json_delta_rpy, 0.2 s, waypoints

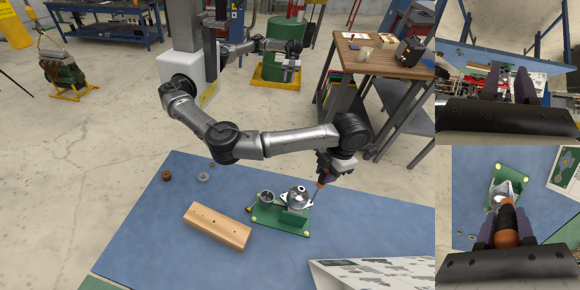R 664 -337 276, 1 0 -100, 64 -76 0, 29. L 434 311 258, 9 -57 -82, 99 17 -1, 26. Base. Camera 526 -836 787, -31 65 -69, 91 41 -2

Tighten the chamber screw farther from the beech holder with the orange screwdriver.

{"right": {"position": {"x": 0.1, "y": 0.0, "z": -3.0}, "rotation": {"roll": -0.1, "pitch": 0.5, "yaw": -30.5}, "grip": 0.00}, "left": {"position": {"x": -0.6, "y": 0.3, "z": -0.3}, "rotation": {"roll": -0.1, "pitch": 0.0, "yaw": 0.0}}}
